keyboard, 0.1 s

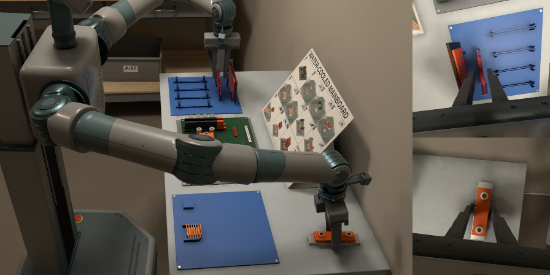R 384 996 849, 21 98 1, 3 0 -100, 50. L 84 919 1576, 0 100 0, -100 0 -8, 30. Base. Camera 1863, 2 61 79, 100 -4 0

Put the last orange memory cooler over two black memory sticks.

R> r1 x22
